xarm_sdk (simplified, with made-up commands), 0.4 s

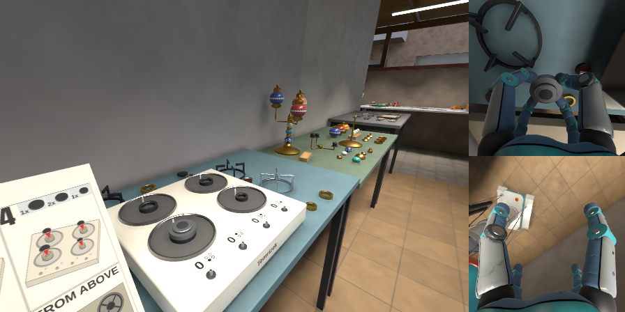R 303 -368 347, 1 1 -100, -49 -87 -1, 126, tips 0 -73 123, 72 0 123, 0 72 123, -72 0 123. L 288 597 100, -1 0 -100, 33 -94 0, 39, tips 0 25 122, 27 0 121, 0 -28 122, -26 0 121. Base. Head 10 19. Camera 167 17 372, 93 17 -32, 18 -98 0
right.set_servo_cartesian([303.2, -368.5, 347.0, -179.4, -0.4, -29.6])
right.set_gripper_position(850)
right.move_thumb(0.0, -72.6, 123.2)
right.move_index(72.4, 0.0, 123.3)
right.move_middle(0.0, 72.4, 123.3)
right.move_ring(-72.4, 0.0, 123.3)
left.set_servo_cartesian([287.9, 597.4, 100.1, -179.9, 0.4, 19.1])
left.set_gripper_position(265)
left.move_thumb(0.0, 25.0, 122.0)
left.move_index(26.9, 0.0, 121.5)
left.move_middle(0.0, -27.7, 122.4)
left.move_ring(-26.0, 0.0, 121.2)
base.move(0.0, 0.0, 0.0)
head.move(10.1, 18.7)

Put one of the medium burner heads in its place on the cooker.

right.set_servo_cartesian([303.4, -368.6, 347.0, -179.4, -0.4, -29.6])
left.set_servo_cartesian([364.5, 533.2, 108.0, -180.3, 0.6, 18.3])
left.set_gripper_position(164)
left.move_thumb(0.0, -6.8, 101.4)
left.move_index(-14.1, -1.0, 92.5)
left.move_middle(0.0, 17.7, 87.1)
left.move_ring(15.0, -1.0, 93.2)
base.move(-0.2, 0.0, 0.0)
